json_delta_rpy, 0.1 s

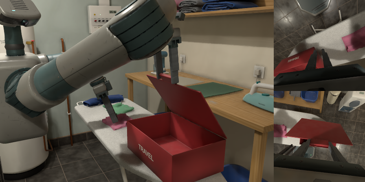R 507 -318 1198, 12 0 -99, 0 -100 0, 80. L 391 -103 995, 33 -15 -93, 31 95 -4, 22. Base. Camera 37 -1008 1369, 44 86 -25, 89 -46 -2

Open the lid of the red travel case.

{"right": {"position": {"x": 8.4, "y": 0.8, "z": 4.5}, "rotation": {"roll": 0.1, "pitch": -0.8, "yaw": 0.3}, "grip": 0.59}, "left": {"position": {"x": 4.4, "y": 10.8, "z": 2.7}, "rotation": {"roll": -0.3, "pitch": 1.5, "yaw": 1.1}, "grip": 0.21}}
